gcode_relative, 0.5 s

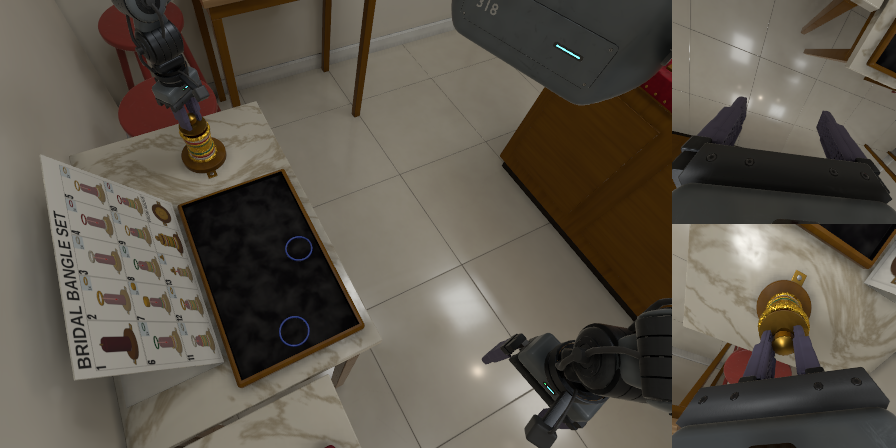R 419 -533 136, 0 0 -100, 94 33 0, 27. L 376 326 228, 3 -4 -100, -12 -99 3, 94. Base. Camera 643 169 829, -37 -33 -87, -73 68 5

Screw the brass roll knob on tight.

T1 G91 G1 X-0.3 Y0.3 Z-0.2 A0.0 B0.0 C-7.3 S0.0
